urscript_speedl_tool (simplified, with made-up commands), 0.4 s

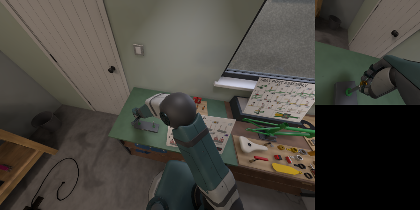R -158 719 433, -1 100 1, -59 -1 81, 9, tips 15 35 124, 24 59 126, 6 60 125. Base. Head 25 52. Camera 858, 0 79 62, 100 0 0

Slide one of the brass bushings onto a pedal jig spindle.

speedl(in_tool([0.002, -0.003, 0.025, 0.00, 0.00, 0.00]), a=5)
rq_move(255)
set_thumb([0.000, 0.000, 0.000])
set_index([0.000, 0.000, 0.000])
set_middle([0.000, 0.000, 0.000])
set_base([0.000, 0.000, 0.000])
set_head([0.00, 0.00])
